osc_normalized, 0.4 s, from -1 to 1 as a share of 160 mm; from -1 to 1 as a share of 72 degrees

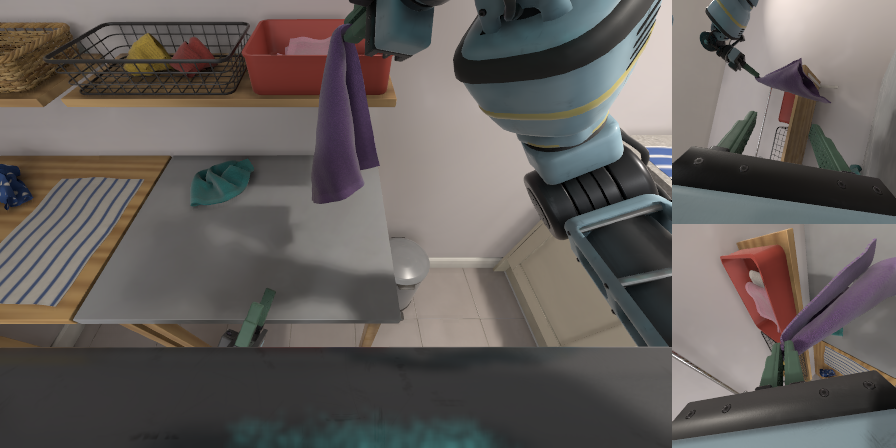R 528 -24 474, 74 38 -55, -60 2 -80, 4. L 311 134 116, 71 -37 60, 65 -1 -76, 73. Base. Head 0 52. Camera 131 0 580, 62 0 -79, 0 -100 0

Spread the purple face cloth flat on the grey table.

[0.007, 0.173, 0.080, -0.032, -0.046, -0.049, 1.00, 0.123, -0.049, 0.144, -0.054, -0.022, 0.063, -0.33, 0.000, 0.000, 0.000, 0.000, 0.000]
